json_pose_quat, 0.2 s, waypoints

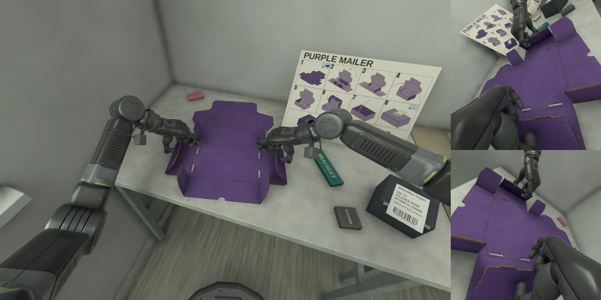R 536 -131 40, 4 7 -100, 47 88 7, 30, tips 17 16 107, 16 78 107, 6 44 74, -10 40 66, -21 39 60. L 554 177 40, 3 -6 -100, -37 93 -7, 30, tips 17 -16 107, 16 -78 107, 6 -45 74, -10 -40 66, -21 -39 59. Base. Head 3 44. Camera 109 4 544, 67 4 -74, 5 -100 0
{"right": {"position": [0.536, -0.131, 0.040], "rotation": [0.009, 0.242, 0.970, 0.036], "gripper": 0.030, "thumb": [0.017, 0.016, 0.107], "index": [0.016, 0.078, 0.107], "middle": [0.006, 0.044, 0.074], "ring": [-0.010, 0.040, 0.066], "little": [-0.021, 0.039, 0.060]}, "left": {"position": [0.554, 0.177, 0.040], "rotation": [0.009, -0.188, 0.982, -0.034], "gripper": 0.030, "thumb": [0.017, -0.016, 0.107], "index": [0.016, -0.078, 0.107], "middle": [0.006, -0.045, 0.074], "ring": [-0.010, -0.040, 0.066], "little": [-0.021, -0.039, 0.059]}, "base": [0.000, 0.000, 0.000], "head": [0.052, 0.768]}

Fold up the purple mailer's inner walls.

{"right": {"position": [0.537, -0.121, 0.011], "rotation": [0.018, 0.243, 0.967, 0.079], "gripper": 0.029, "thumb": [0.016, 0.015, 0.106], "index": [0.016, 0.077, 0.107], "ring": [-0.010, 0.040, 0.067], "little": [-0.021, 0.039, 0.059]}, "left": {"position": [0.553, 0.167, 0.011], "rotation": [0.013, -0.187, 0.979, -0.077], "gripper": 0.029, "thumb": [0.017, -0.015, 0.106], "index": [0.016, -0.077, 0.107], "middle": [0.006, -0.044, 0.074], "little": [-0.020, -0.039, 0.059]}}
